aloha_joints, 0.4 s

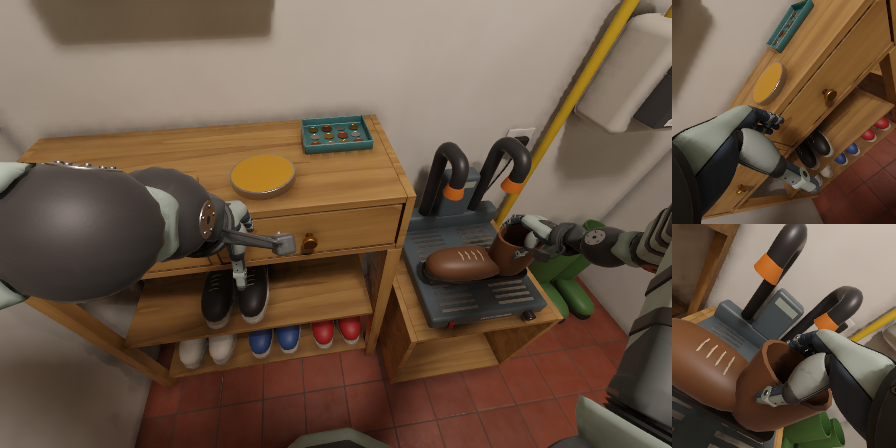R joints 131 36 -41 93 -49 8 -28, 506 -494 228, 24 14 -96, 97 -11 23, 61, tips 12 2 105, 18 75 106, 3 77 105, -11 80 102. L joints 153 25 72 129 70 -15 13, 398 80 436, 0 0 -100, -100 0 0, 81, tips 13 10 103, 18 -89 104, 3 -89 105, -11 -90 102. Torso joints 483. Camera 133 -14 765, 67 -10 -73, -15 -99 0
[2.676, 0.434, 1.262, 2.251, 1.227, -0.254, 0.225, 1.00, 0.013, 0.010, 0.103, 0.018, -0.089, 0.104, 0.003, -0.089, 0.105, -0.011, -0.090, 0.102, 2.287, 0.620, -0.711, 1.616, -0.857, 0.146, -0.492, 0.76, 0.012, 0.002, 0.105, 0.018, 0.075, 0.106, 0.003, 0.077, 0.105, -0.011, 0.080, 0.102, 0.483]

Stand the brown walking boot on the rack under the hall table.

[2.677, 0.436, 1.262, 2.254, 1.227, -0.253, 0.227, 1.00, 0.013, 0.010, 0.103, 0.018, -0.089, 0.104, 0.003, -0.089, 0.105, -0.011, -0.090, 0.102, 2.367, 0.622, -0.816, 1.772, -0.946, 0.139, -0.605, 0.58, 0.016, 0.051, 0.092, 0.017, 0.057, 0.105, 0.004, 0.060, 0.102, -0.010, 0.071, 0.102, 0.483]
